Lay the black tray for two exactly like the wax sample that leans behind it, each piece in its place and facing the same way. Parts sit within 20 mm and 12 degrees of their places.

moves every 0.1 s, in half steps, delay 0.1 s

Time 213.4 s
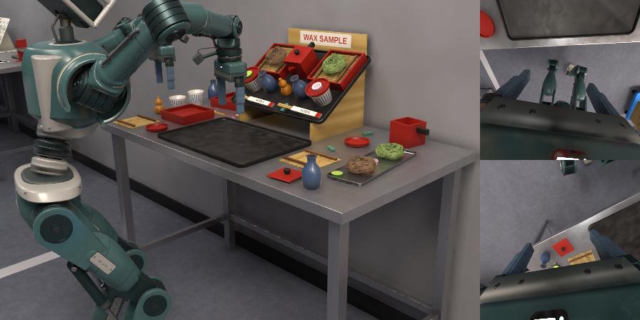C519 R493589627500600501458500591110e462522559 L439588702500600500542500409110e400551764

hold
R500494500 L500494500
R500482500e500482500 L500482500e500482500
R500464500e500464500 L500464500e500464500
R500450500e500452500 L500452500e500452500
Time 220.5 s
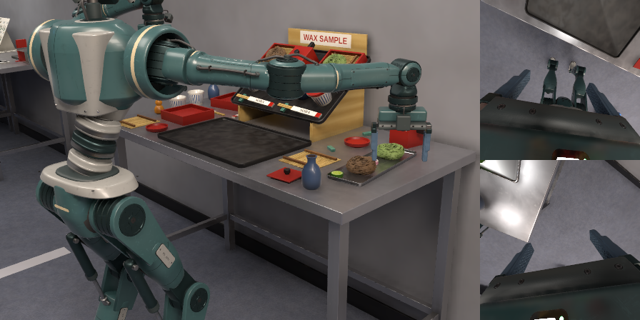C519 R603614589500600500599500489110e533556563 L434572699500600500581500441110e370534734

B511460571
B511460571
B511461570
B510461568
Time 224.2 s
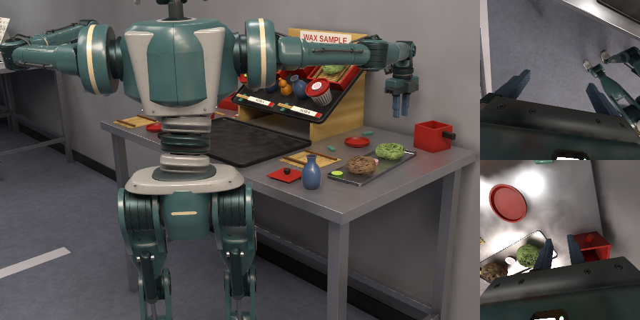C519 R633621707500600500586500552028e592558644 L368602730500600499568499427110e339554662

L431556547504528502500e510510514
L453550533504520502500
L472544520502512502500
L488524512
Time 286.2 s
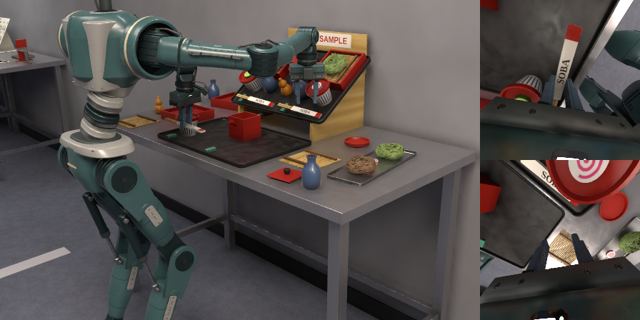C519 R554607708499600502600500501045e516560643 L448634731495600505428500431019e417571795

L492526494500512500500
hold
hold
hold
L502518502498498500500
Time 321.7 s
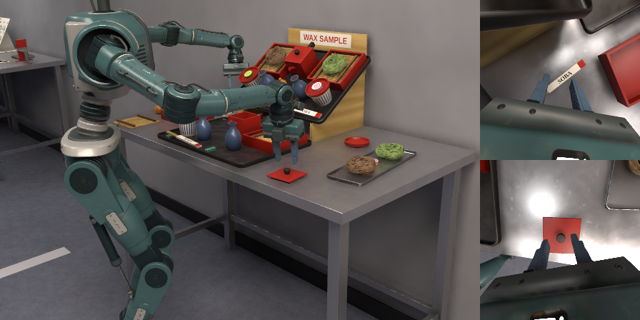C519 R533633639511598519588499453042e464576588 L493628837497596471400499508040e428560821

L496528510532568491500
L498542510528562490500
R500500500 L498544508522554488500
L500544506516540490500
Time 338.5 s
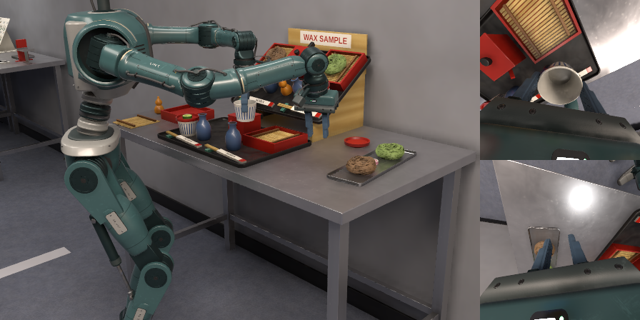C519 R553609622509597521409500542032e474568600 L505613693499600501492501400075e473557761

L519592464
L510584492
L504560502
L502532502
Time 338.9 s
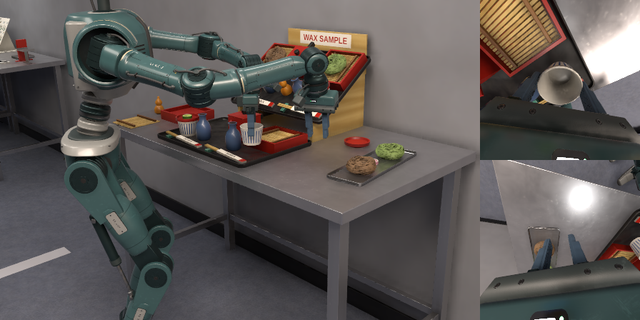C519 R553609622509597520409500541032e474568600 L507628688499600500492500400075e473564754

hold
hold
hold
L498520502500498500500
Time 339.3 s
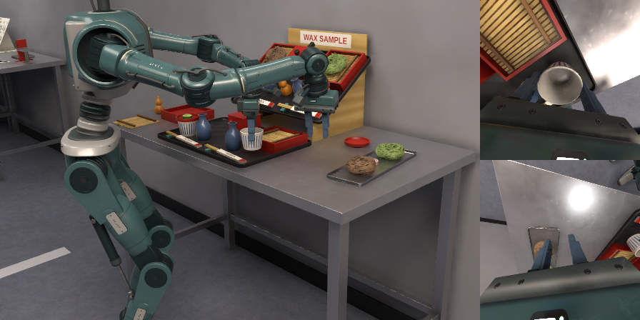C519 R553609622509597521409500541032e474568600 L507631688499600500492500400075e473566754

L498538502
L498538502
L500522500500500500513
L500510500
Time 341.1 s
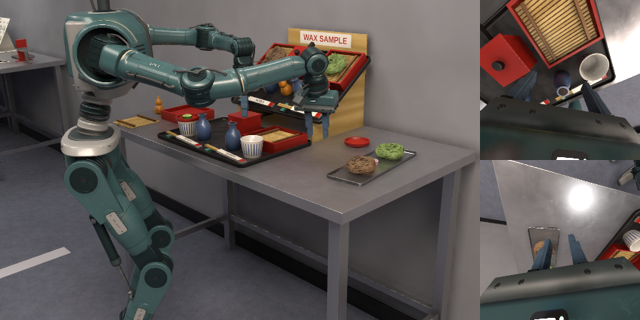C519 R553609622509597521409499541032e474568600 L502615714501600500496500400088e468558781

L470490633502494502500
L470492631502496502500
L470494631500496502500
L470496631500494502500e409490581
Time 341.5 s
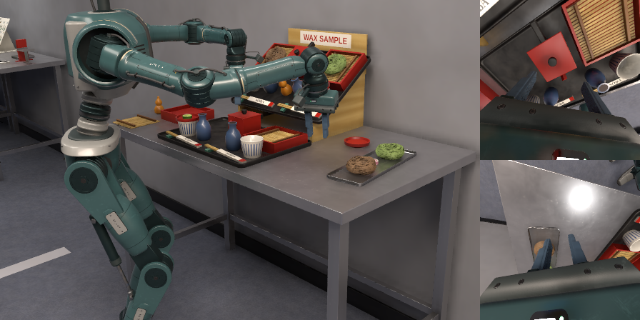C519 R553609622509597521409499541032e474568600 L495611744500600500500500400088e449556808

L470496631500494502500e407484572
L470496631502494500500
L470498631502494500500
L470496631500494500500
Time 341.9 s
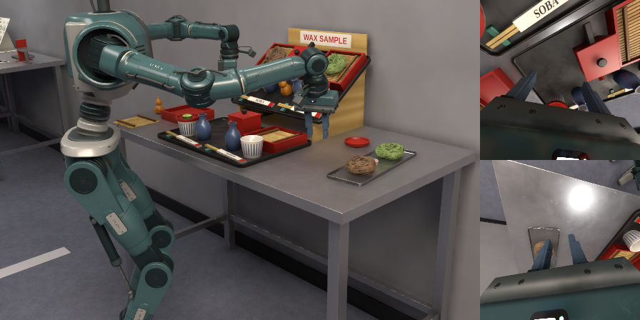C519 R553609622509597521409499541032e474568600 L489610772500600501504501400088e429554822

L470500631500494502500
L470500629500494502500
L472502616502496500500
L476502602502496500500
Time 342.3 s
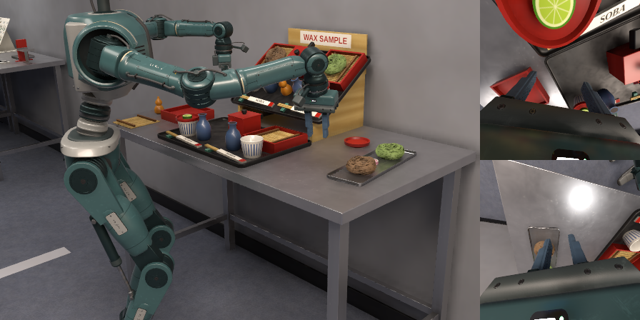C519 R553609622509597521409499541032e474568600 L483610796499600500508500400088e415554826

L483502578e464490507
L489502554
L494502528502498500500
hold
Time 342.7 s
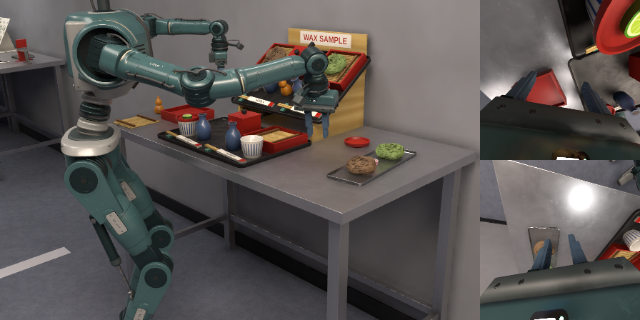C519 R553609622509597521409500541032e474568600 L478611814498600501510501400088e405552828

hold
hold
hold
B500500501
B502498507
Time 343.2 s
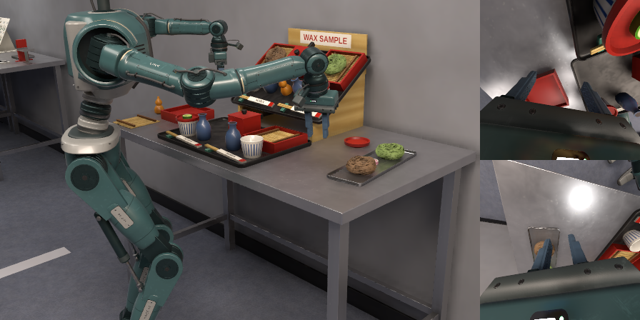C519 R553609622509597521409499541032e474568600 L478611815499600502510502401088e405552828

B505494518
B510489533
B514485546
B517482557
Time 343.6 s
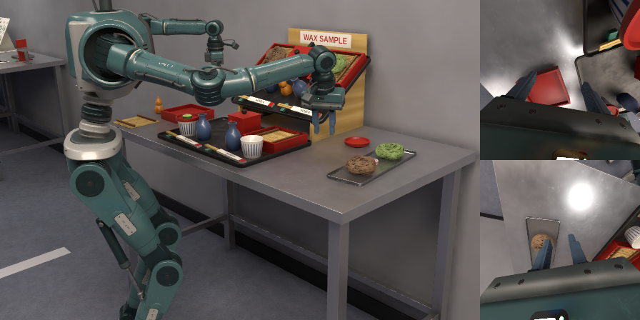C519 R560609630508597521406500535032e481568602 L473610817499600502517502401088e401552827

B519480565
B521478572
B523477576
B524476578
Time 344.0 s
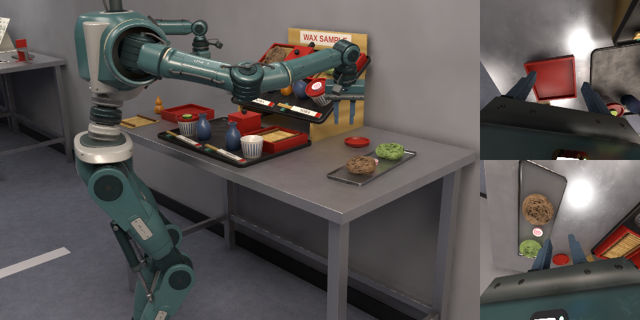C519 R578609657503597522401499517032e505568613 L457611824498600501536502407088e385552819

B524476577
B522477574
B520480568
B517482559
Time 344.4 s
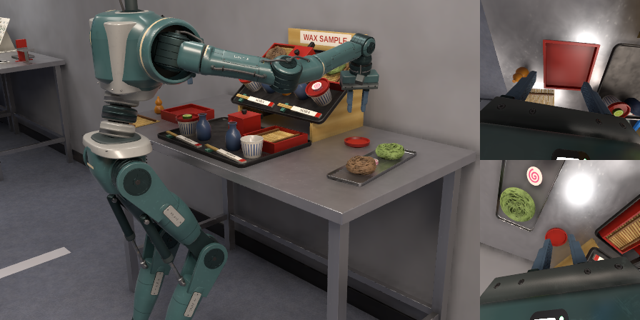C519 R592609690498597522400499494032e530568633 L438611827498600501555502417088e368552807

B515485549
B511488537
B507493524
hold
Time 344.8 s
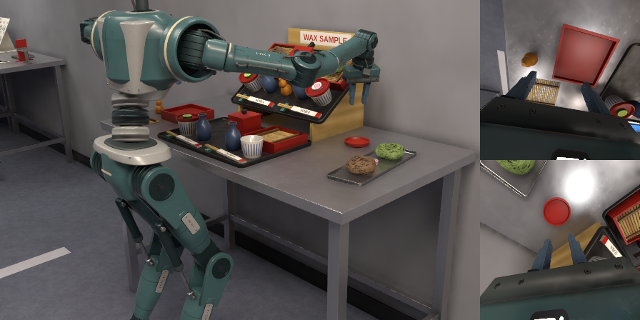C519 R597609713495598522402499481032e546568650 L425611827498600501566502425088e358552795

hold
hold
hold
hold
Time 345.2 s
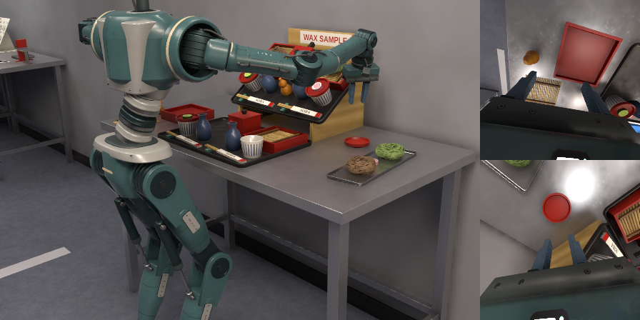C519 R597609713495597522402500481032e546568650 L425611827498600501566502425088e357552795

hold
R500516498500500500540 L502514502500500500460
R500538498500500500540 L504532506500500500460
R502562494500500500540 L508552516500502500460
R504578492500502500540 L514562522500502500460
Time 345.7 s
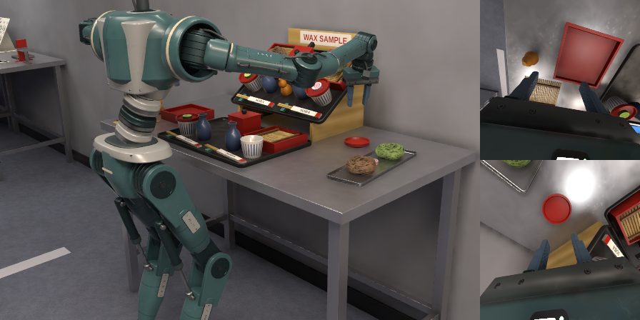C519 R597613713495597522402499481048e546569650 L425614827498600500566502425076e358553796

R504586490498502500540 L514570524500502500463
R502582492498502500540 L514566522
R502566494 L508554516
R502546496 L504538508
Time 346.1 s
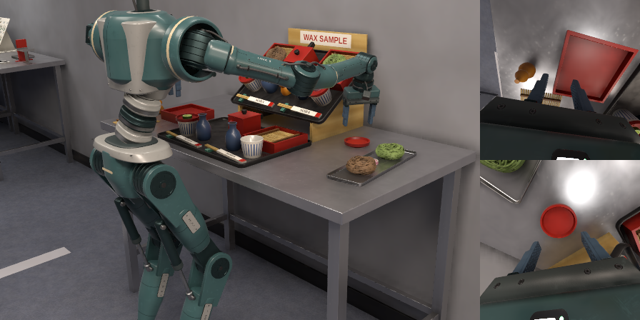C519 R598631711495598521402499482088e544577651 L428629832498600500565501424036e365557799

R500522498 L502520504
R500508500
hold
R500500500 L500500500
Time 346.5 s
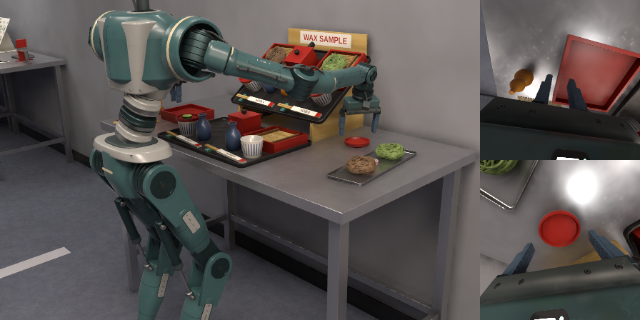C519 R598636711495598521402499482106e543578651 L428633833498600500565502424030e366558799

R500500500
R498510498502500498500
R498524498
R498534498
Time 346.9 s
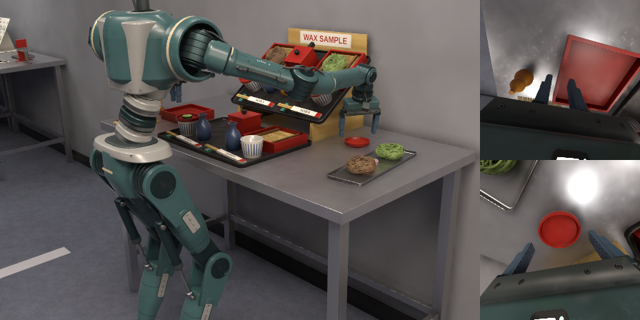C519 R598637711496598522402500482106e543578650 L428633833498600500565502424030e365558799

R500536500
R500532500
R500524500500500500477
R500512500
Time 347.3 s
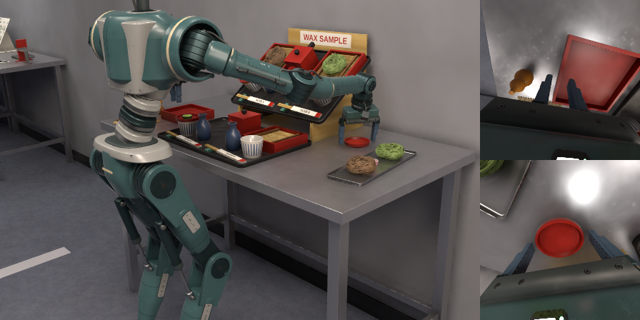C519 R598644711496598522402500482106e542581652 L428633833498600500565502424030e365558799

R500504500
hold
hold
hold
R500500500500500500495
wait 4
R500480500
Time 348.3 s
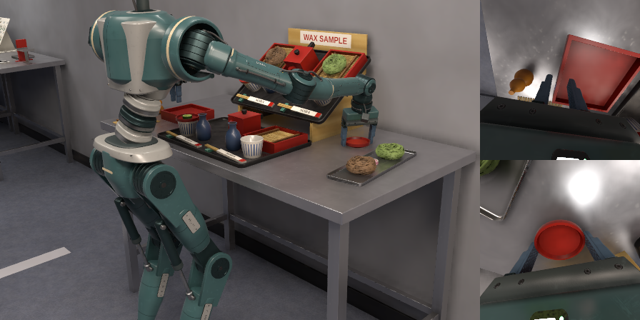C519 R598645711496598522402500482087e542581652 L428633833498600500565502424030e365558799

R498460498500498500500
R486454488500490500500
R466462475500478500500
R441468457500464500500
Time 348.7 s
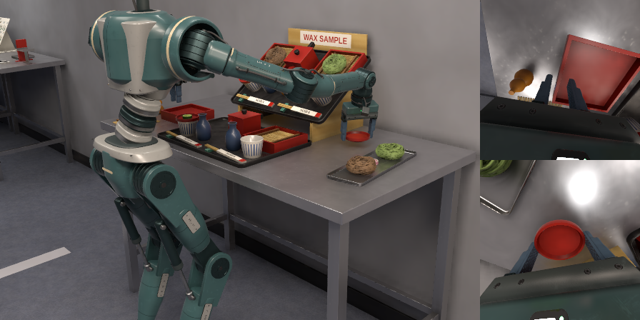C519 R597639710496598522402501479087e543580648 L428633833498600500565502424030e365558799

R423468447500452502500
R403470440500442502500
R391470438500434502500
R383472442500430502500
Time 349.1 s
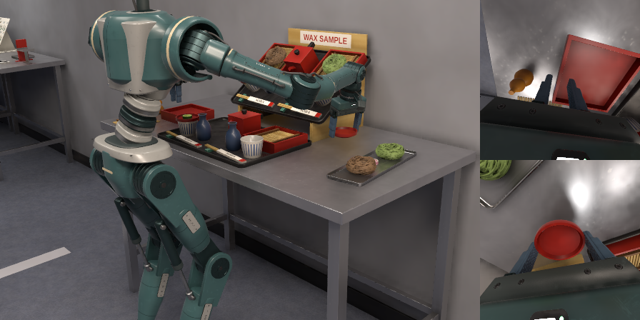C519 R582632700491598519414502450087e542580629 L428633833498600500565502424030e365558799

R379474450500428502500
R375476458498426502500
R373478464498426502500
R372480474498426502500
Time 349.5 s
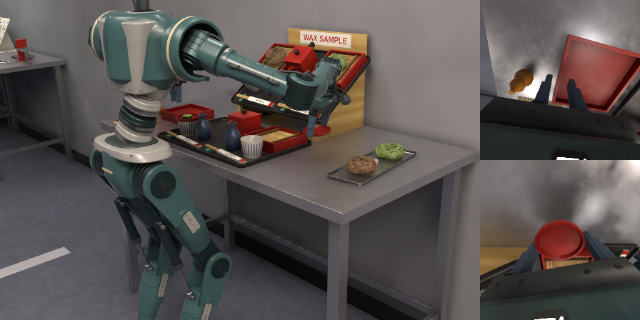C519 R557626689484598512449502414087e539576613 L428633833498600500565502424030e365558799

R370482484500426502500
R370484496500428502500
R372490506500430502500
R384492512500436502500
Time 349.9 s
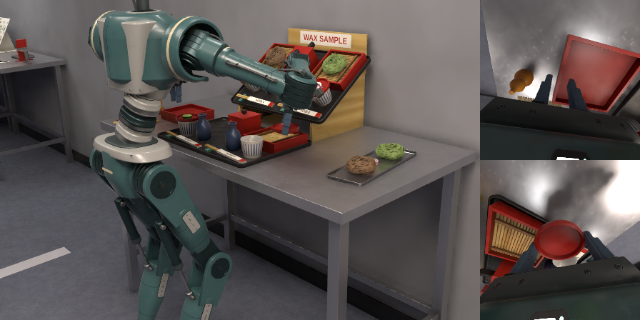C519 R527622686480598500505501400087e538576612 L428633833498600500565502424030e365558799

R402494516500446502500
R426494515500460502500
R448496513500472502500
R472496506500484500500
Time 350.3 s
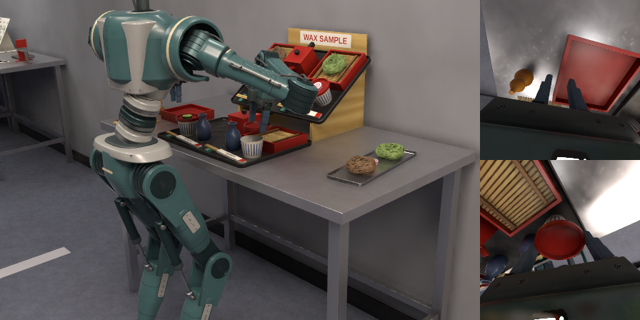C519 R510621688481598493537501407087e539581620 L428633833498600500565502424030e365558799

hold
hold
hold
R502514502500502502500 L500512500
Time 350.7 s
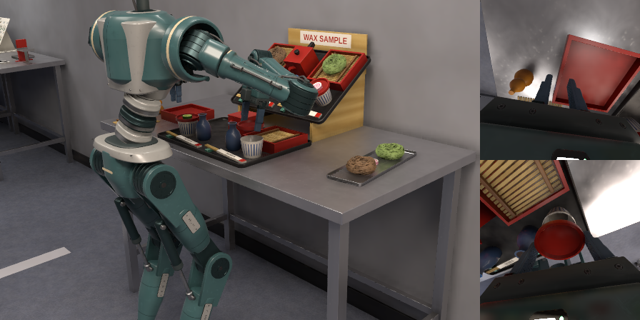C519 R507621689482598492544501410087e540582623 L428633833498600500565502424030e365558799

R504528502 L500526500
R504538500498502502500 L500534500
R502540500 L500534500
R500534500 L500532500
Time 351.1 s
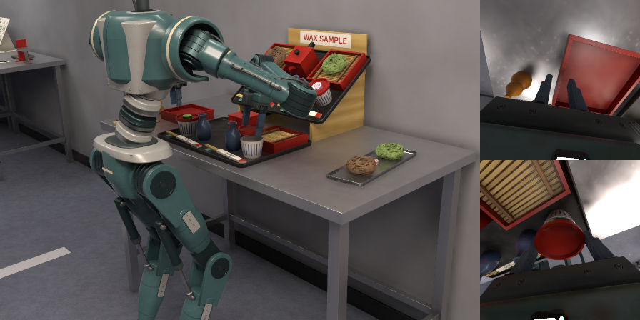C519 R507627689480598491542501409087e538584622 L428638833498600500565502424030e367559799

R500524500500500500512 L500524500500500500470
R500512500 L500514500
hold
hold
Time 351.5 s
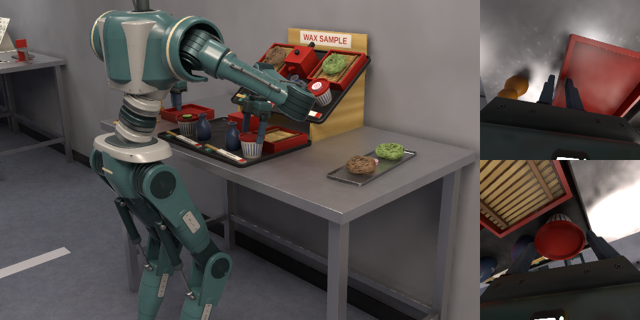C519 R507631689480598491542501409099e538585622 L428642833498600500565501424017e368560799

hold
hold
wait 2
R500474500 L500466500
R504452498 L502430498
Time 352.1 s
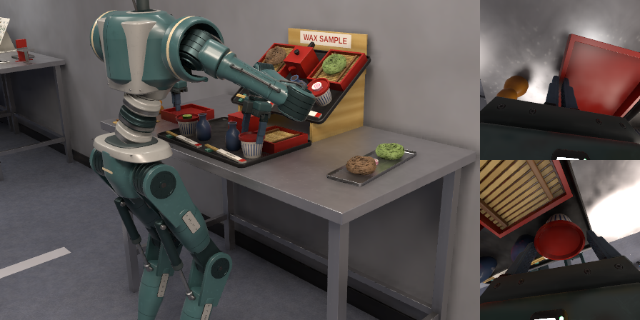C519 R507631689480598491542501409099e538585622 L428642833498600500565501424006e368560799

R520452494502494498500 L512404488
R540468487500486500460 L524398472e492470500
R566478479500478500460 L539400453
R588482473500472500460 L553410437
